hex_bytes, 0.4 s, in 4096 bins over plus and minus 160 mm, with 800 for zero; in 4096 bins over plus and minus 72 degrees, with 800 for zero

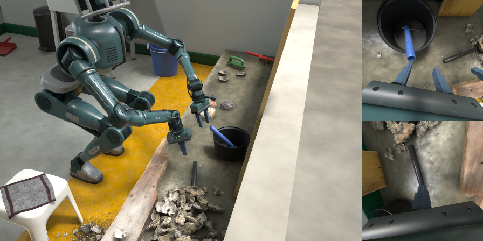R 41 1161 1458, 32 94 -13, -94 33 11, 0. L 142 1104 1638, 25 94 -23, -60 -4 -80, 52. Camera 1453, 1 55 83, 100 -2 0

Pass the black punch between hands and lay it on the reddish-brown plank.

8467B79D07E57B07E6A9E80080080080080080085E
